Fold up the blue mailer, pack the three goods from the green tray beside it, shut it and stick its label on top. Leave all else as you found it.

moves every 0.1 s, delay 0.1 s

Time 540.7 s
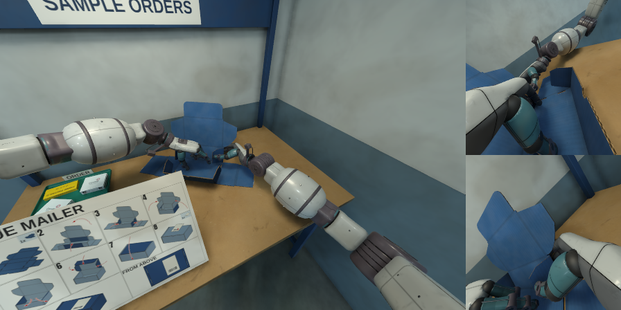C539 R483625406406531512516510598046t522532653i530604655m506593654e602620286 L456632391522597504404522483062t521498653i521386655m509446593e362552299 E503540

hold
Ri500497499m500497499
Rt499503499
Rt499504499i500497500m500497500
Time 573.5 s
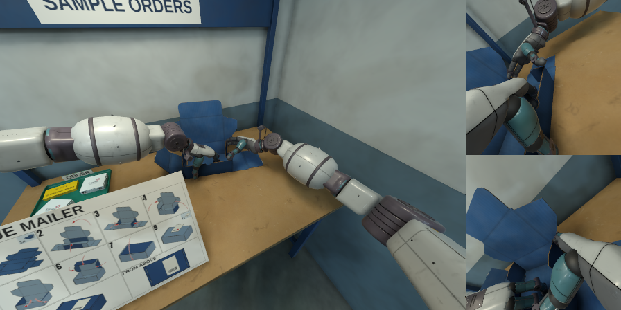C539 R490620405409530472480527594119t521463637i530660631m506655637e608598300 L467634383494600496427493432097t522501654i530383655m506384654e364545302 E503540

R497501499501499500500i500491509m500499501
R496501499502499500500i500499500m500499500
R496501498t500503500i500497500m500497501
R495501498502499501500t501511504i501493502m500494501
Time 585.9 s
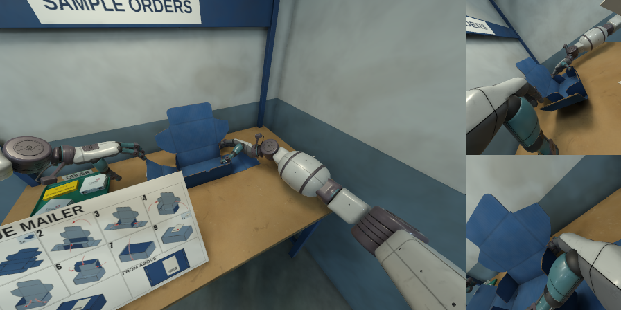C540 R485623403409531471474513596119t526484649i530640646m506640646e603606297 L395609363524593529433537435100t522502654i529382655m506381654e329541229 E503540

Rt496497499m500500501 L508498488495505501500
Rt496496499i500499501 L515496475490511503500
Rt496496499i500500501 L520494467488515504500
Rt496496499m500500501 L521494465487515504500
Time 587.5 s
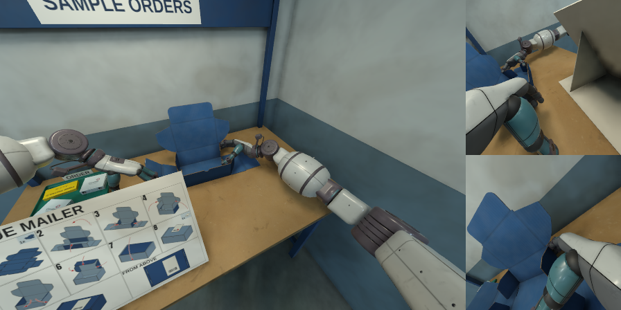C540 R485624403409530472474513596119t523476646i530642646m506640648e603607297 L408622343509598481409500459100t522502654i529382655m506382654e332543247 E503540

Rt499497498i500499500m500502499 L491500521
Rt499496498i500502499m500503498 L491500521
Ri500503498m500503498 L491500520
Rt500498499 L493500519
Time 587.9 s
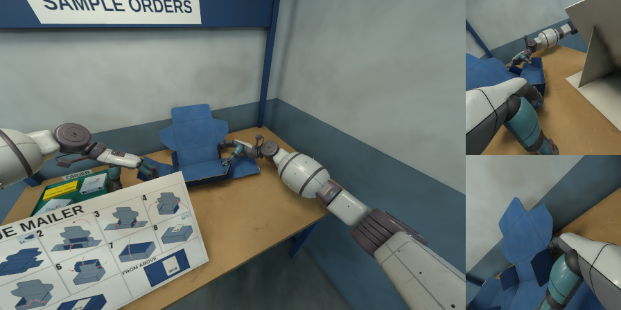C540 R485624403409530472474512596119t521473644i530643645m506643647e603607296 L404622351509598480409500459100t522502654i529382655m505382654e334544253 E503540

L495500513
hold
hold
hold
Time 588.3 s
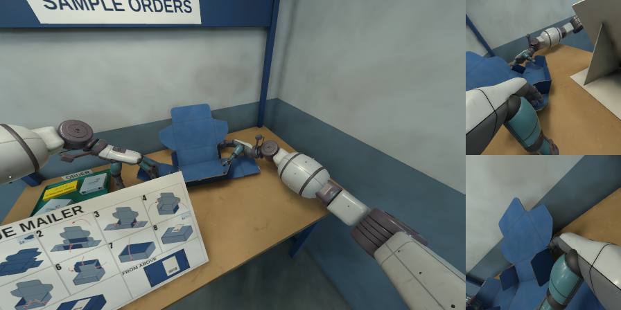C540 R485624403409530472474512596119t522473644i530644644m506644646e603607296 L403622354508598481409500459100t522502654i529382655m505382654e335544256 E503540

Ri501500500 L500500500
R501500501t500501501i501499501m500499501 L500499501
R507499504t500505503i500495503m500495503 L501489501e500494501
R514498507t500508505i500492505m500492505 L502476500
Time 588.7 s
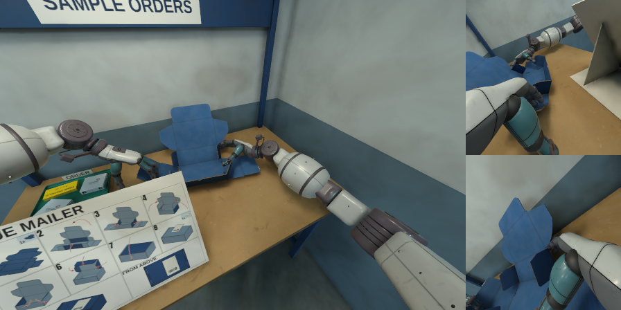C540 R486624403409530472474512596119t522474645i530643646m506642647e603607296 L403620354508598481409500459100t522502654i529382655m505382654e335543256 E503540

R520498509t500511506i500490506m500490506e505495501 L503468500
R521498510i500489507m500489506 L503468500
R521496510t500507503i500489505m500489503 L502468501501500500500
R520495509501500499500t500507503i500489504m500488502 L499469501502499499500
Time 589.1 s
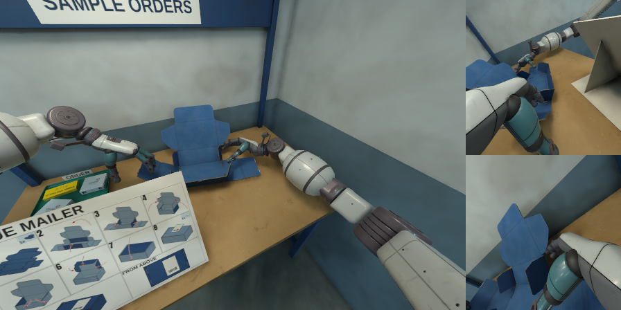C540 R494623407409530472474512596119t521484651i530630653m506629654e605606297 L404607355508598482409500459100t522502654i529382655m505382654e334540254 E503540

R519488502503501496500t500509502i500490501m500489500 L487477500505496497500
R518480495506501494500t500510501i500491500m500489500 L474488499510493495500
R517474488508502492500t500507501i500491500m500489500 L465497498514492494500
R515472485508502491500t500507500i500491500m500489500 L462502498515491493500
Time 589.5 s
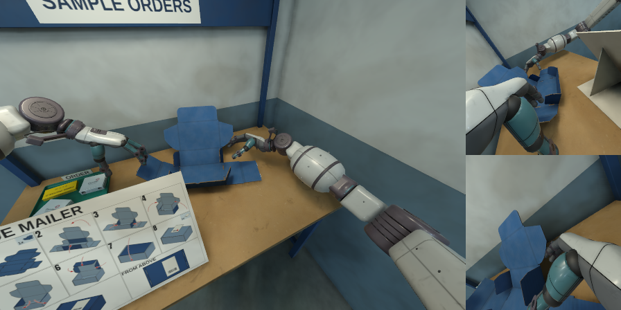C540 R502616406411538476477507597100t521496653i529617654m506615654e613600295 L396601355515599495413510452100t522502654i529382655m505382654e331540242 E503540

R512474485508502491500t500508500i501499500m500489500e533473494 L463504499514491493500
R510477485508501491500t500510500m500489500 L465505500514491493500
R507483483508501491500t500511500m500489500 L477503500509494496500
R503485482508501491500t500511500m500489500 L490502500
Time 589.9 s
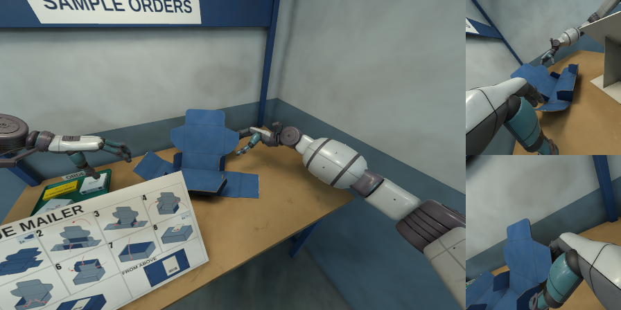C540 R507607400416552484480499598082t521506653i530616654m506601654e626590292 L382602356522596514420527446100t522502654i529382655m505382654e329540228 E503540

R499489480508501491500t500511500i500501500m500489500 L500500501501500500500
R497493480507502491500t500511500m500495500
R495496479507502491500t500510500m500495500 L500500500
R493497478508501490500t500509500m500496500
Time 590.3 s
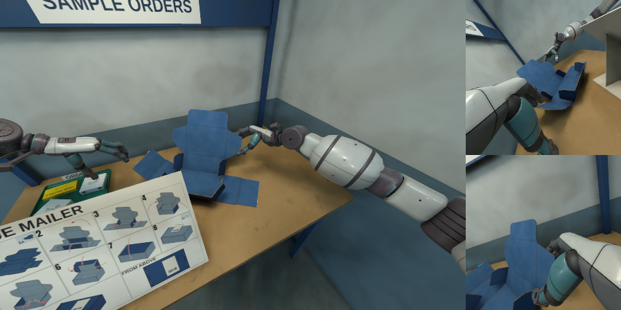C540 R506604392423564493483490598064t521519653i530617654m506592654e633584289 L382602356522596515420527446100t522502654i529382655m505382654e329540228 E503540

R491498478508501490500t500503500i500499500m499500500
R491498478508502491500t500505499i500491501m500498499
R492499478508502491500t501516497i499483501m500495498e504502495
R492499478508501491500t502527493i499477500m501490497
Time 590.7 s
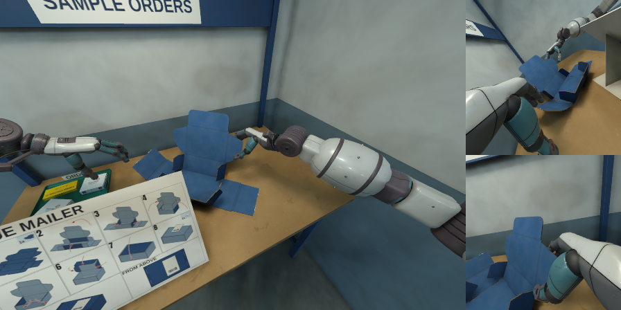C540 R503604384432574503483481597050t522528652i530609655m506588654e635584287 L382602356522596515420527446100t522502654i529382655m505382654e329540228 E503540

R492498478508501490500
R491499478508502490500t502521494i500483497m500487498
R491498478508502491500t501511498i500488498m500488499
R491500478508501491500t498476507i501496500m499510503
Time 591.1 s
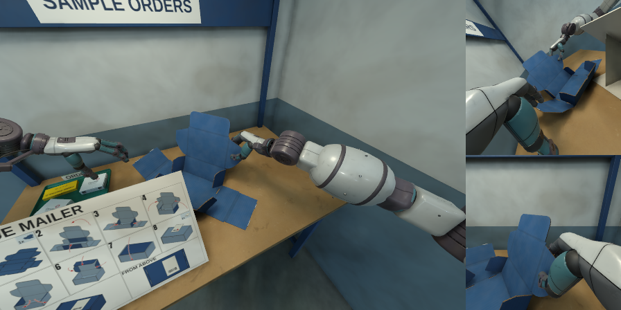C540 R501603375443581514483472594006t524555646i529588653m506573651e635587286 L382602356522596515420527446100t522502654i529382655m505382654e329540228 E503540

R491500478508501490500t497467508
R491500478508502490500t496465506i501501501
R490500478508502491500t499489501i501501501e494505503
R489502477508502491500t500502499
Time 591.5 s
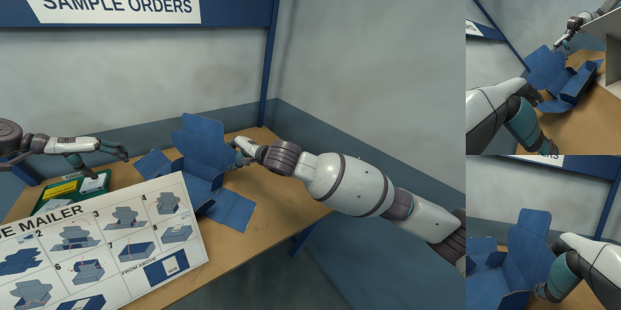C540 R498603367454585525481463591047t521521654i530588655m505588654e633590286 L382602356522596515420527446100t522502654i529382655m505382654e329540228 E503540

R486503478507501491500t501507499
R484506480506501492500
R483507485504501494500t500502500
R482508489503501497500i499500500
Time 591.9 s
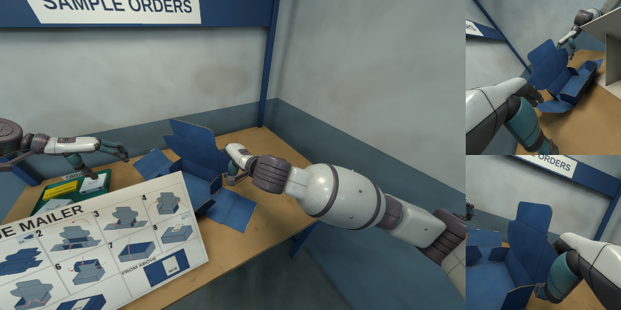C540 R492605359464587534479457588041t522527653i531589655m505588654e627594288 L382602356522596515420527446100t522502654i529382655m505382654e329540228 E503540

R481510493501500498500
R481511494i499499500e484509507
R481510495e485508507
R483510496e486509505
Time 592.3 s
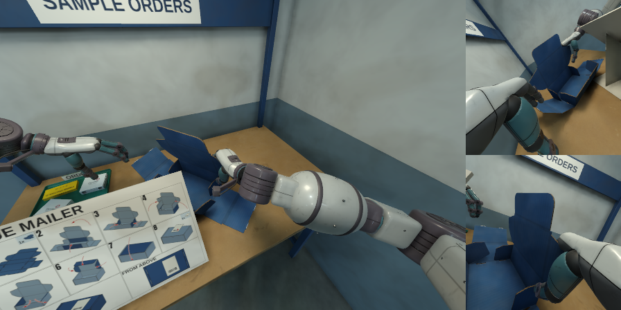C540 R485609357465587535479456587041t521527653i529590655m505588654e620599291 L382602356522596515420527446100t522502654i529382655m505382654e329540228 E503540

R488508496i501497499e490508503
Re496503501
hold
R500500500
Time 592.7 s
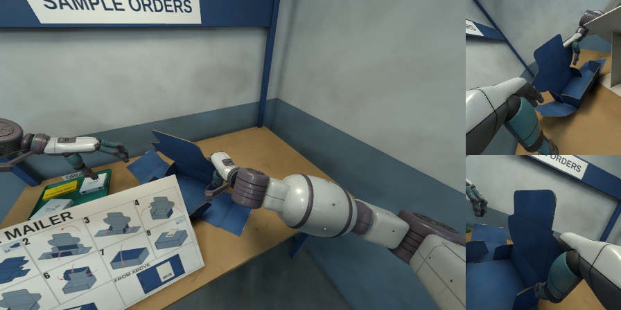C540 R482611356465587535478457587040t521527653i530588654m505588654e618601292 L382602356522596515420527446100t522502654i529382655m505382654e329540228 E503540

hold
L500500500500501500500i500502500m500502500
L501499503502506500500t500496500i500505500m500505500
L502499505504513499500t500493500i500508500m500508500
L502499507504516499500t500490500i500510500m500510500
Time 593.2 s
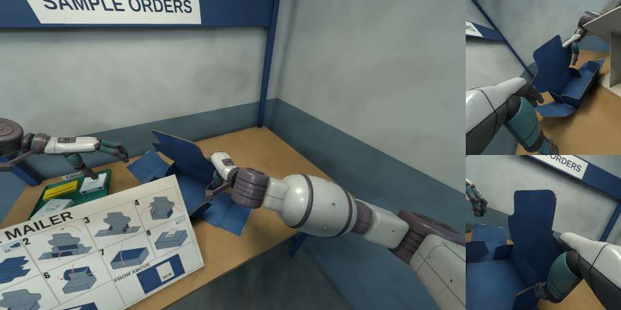C539 R482611356465587535478457587040t521527653i530588654m505588654e618601292 L383602357523596516417528451094t522500654i529385655m505385654e329540231 E503540

L502500508504517500500t500490500i500511500m500511500
L502499508504517500500t500490500i500511500m500511500
L502499507504517500500t500491500i501511500m500511500
L502499507504517500500t500491500i501511500m500511500e506500528
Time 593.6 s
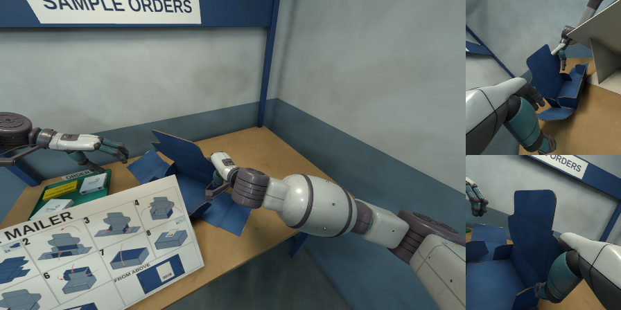C540 R482611356465587535478457588040t521527653i530588654m505588654e618601292 L384601359528595516408531475069t522488654i529399655m505398654e331541240 E503540

L502499508504517500500t500491500i500511500m500511500e507499529
Ri499499500 L502499508504517500500t500491500i500505500m500505500e508500529
L502500507504517500500t500491500i500505500m500505500e508501527
L503499508505517500500t500499500m500502500
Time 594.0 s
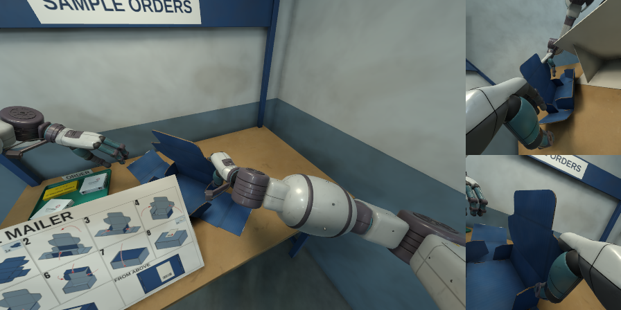C540 R482611356465587535478457588040t521527653i530588655m505588654e618601292 L385601362532594515405533500047t522477654i530410655m505409654e334542251 E503540

L502499508504517500500t500490498i500510499m501506499
L502499508504517500500t500499500i500501500m500502500
Ri501499500 L503500508504517500500t500495499i500502500
L505503508504516500500t500501501i500497501
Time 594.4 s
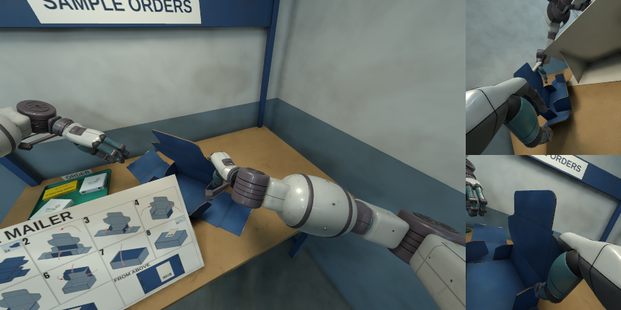C540 R482611356465587535478457588040t521527653i529588655m505588654e618601292 L385600365536592513409533525036t522471653i530415654m506413654e338542262 E503540

L506508508503514501500i500498500
L507515506502509501500
L509520504501504501500
L508521502e504503508
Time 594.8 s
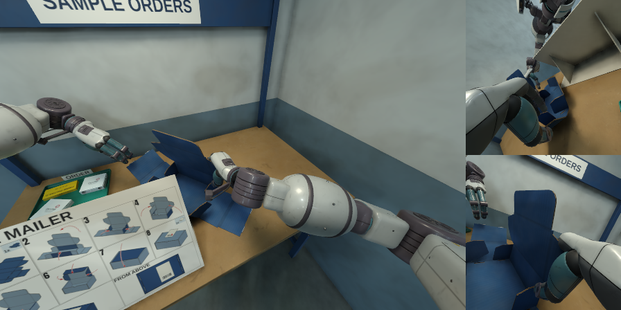C540 R482611356465587534478457588040t521527653i530588655m505588654e618601291 L388604368538592510414531541038t522471654i530413654m505413654e341544270 E503540

L507519502500500500500
L507517502
Ri501500500 L507517501
Ri500500499 L505510501
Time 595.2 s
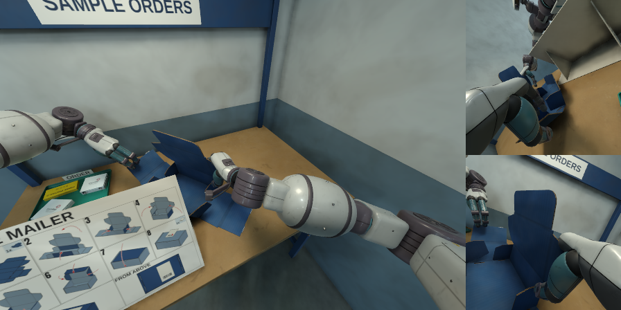C540 R482611356465587535478457588040t521527653i530588655m505588654e618601292 L391613369538592510414531541038t522471654i530413654m505413654e343547272 E503540

Ri500500499
Ri499500500
hold
L500500500t500497499i500501500m500501500
